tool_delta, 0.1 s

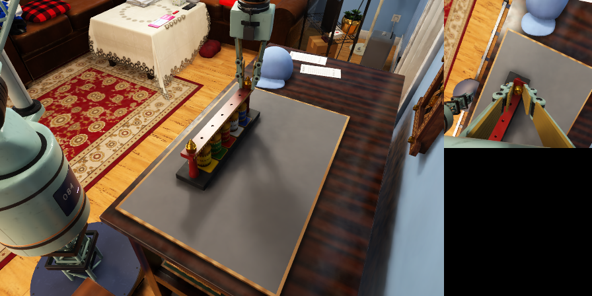R 90 543 862, 0 100 0, 97 0 -23, 27. Camera 707, 0 71 70, 100 0 0

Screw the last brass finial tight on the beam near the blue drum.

R500500499500500541491
